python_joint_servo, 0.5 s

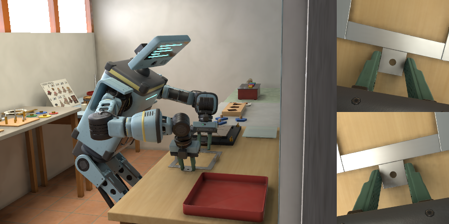R joints 94 77 -62 93 -76 85 -75, 481 -445 15, 1 35 -94, 100 -2 1, 36. L joints 109 -2 -79 79 -102 79 -12, 487 -157 15, 0 -35 -94, -100 2 -1, 36. Torso joints 332. Base. Camera 853 -1860 533, -29 94 -19, 96 29 -4
right.servo_j([1.638, 1.338, -1.078, 1.630, -1.335, 1.480, -1.306])
right.gripper.move(0.036)
left.servo_j([1.899, -0.039, -1.380, 1.381, -1.772, 1.371, -0.215])
left.gripper.move(0.036)
torso.move(0.332)
base.move(0.000, 0.000, 0.000)

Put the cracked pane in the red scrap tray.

right.servo_j([1.651, 1.338, -1.068, 1.631, -1.331, 1.502, -1.297])
right.gripper.move(0.048)
left.servo_j([1.911, -0.038, -1.371, 1.386, -1.762, 1.382, -0.212])
left.gripper.move(0.048)
